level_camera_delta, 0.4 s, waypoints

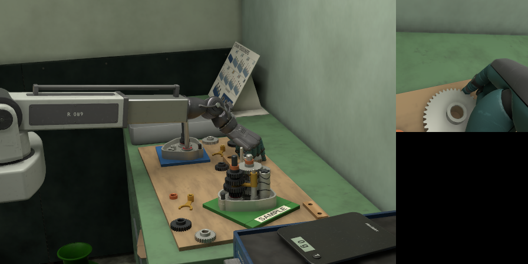R 159 670 1771, 16 93 34, 87 3 -50, 45, tips 16 0 122, 16 87 123, 7 33 79, -8 29 72, -17 30 62. Base. Camera 695, -1 31 95, 100 4 0

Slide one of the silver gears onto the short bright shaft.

R497482501501496500484t500523498i501481500m500499495r500499495l501500496 B500500500
